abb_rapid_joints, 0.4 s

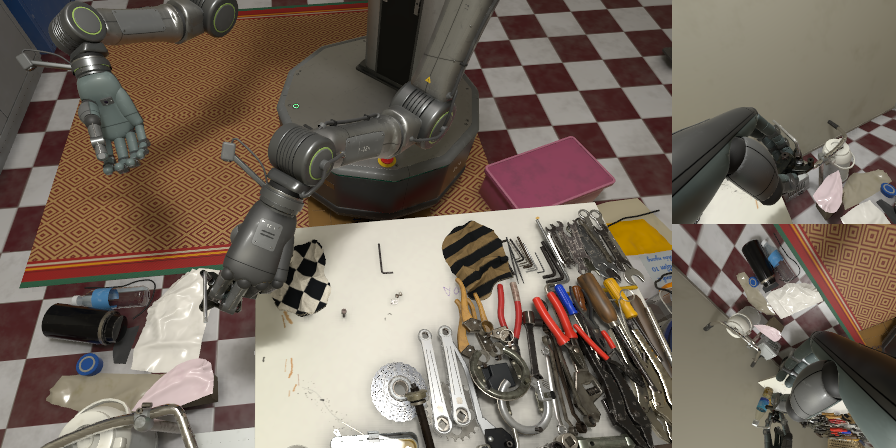R joints 22 10 96 51 -80 134, 693 -113 255, 50 87 0, 0 0 -100, 18, tips 18 38 148, 25 74 149, 5 73 149, -15 75 145, -33 77 130. L joints 18 -1 102 -11 -66 46, 719 207 209, 40 -29 -87, -81 -55 -19, 24, tips 18 -30 148, 27 -73 149, 7 -72 148, -12 -51 66, -26 -50 60. Torso joints 392. Camera 807 519 830, -40 -34 -85, -64 77 -1
T_ROB_R: MoveAbsJ [21.6,9.6,95.9,50.8,-80.2,134.1], vmax, fine, tool0;
T_ROB_R: g_MoveTo 18.2;
T_ROB_R: Set_thumb [18.1,37.6,148.2];
T_ROB_R: Set_index [24.9,73.7,148.8];
T_ROB_R: Set_middle [4.8,73.4,149.3];
T_ROB_R: Set_ring [-14.8,74.6,144.8];
T_ROB_R: Set_little [-32.9,76.7,129.9];
T_ROB_L: MoveAbsJ [17.8,-0.8,102.3,-11.0,-65.6,46.3], vmax, fine, tool0;
T_ROB_L: g_MoveTo 24.5;
T_ROB_L: Set_thumb [18.4,-30.0,147.7];
T_ROB_L: Set_index [27.1,-72.6,149.5];
T_ROB_L: Set_middle [6.8,-71.9,148.0];
T_ROB_L: Set_ring [-11.9,-51.0,66.2];
T_ROB_L: Set_little [-26.1,-49.7,60.2];
Set_torso [391.9];

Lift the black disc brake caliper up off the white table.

T_ROB_R: MoveAbsJ [22.6,8.4,94.1,49.8,-79.8,133.3], vmax, fine, tool0;
T_ROB_R: Set_ring [-14.8,74.5,144.9];
T_ROB_R: Set_little [-32.7,77.3,129.9];
T_ROB_L: MoveAbsJ [23.7,2.2,98.4,9.1,-66.5,29.4], vmax, fine, tool0;
T_ROB_L: g_MoveTo 9.7;
T_ROB_L: Set_thumb [20.4,-70.0,131.7];
T_ROB_L: Set_index [24.1,-50.3,140.5];
T_ROB_L: Set_middle [6.8,-56.9,140.0];
T_ROB_L: Set_ring [-12.2,-50.9,66.6];
T_ROB_L: Set_little [-25.6,-49.7,60.3];
